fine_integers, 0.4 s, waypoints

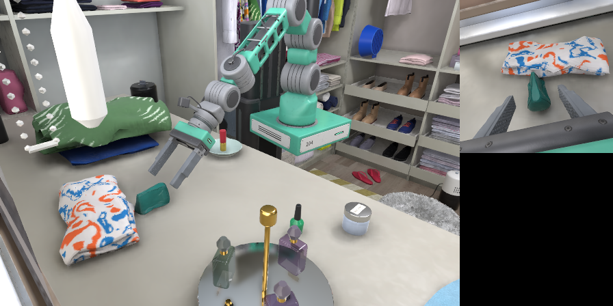R 247 -638 63, 17 -78 -60, -98 -22 0, 79. Camera 911 -883 475, -74 49 -45, 56 83 -1
24737,-63804,6321,18732,-15036,9351,7931

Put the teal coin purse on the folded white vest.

25912,-67943,3268,18256,-15336,9140,7931
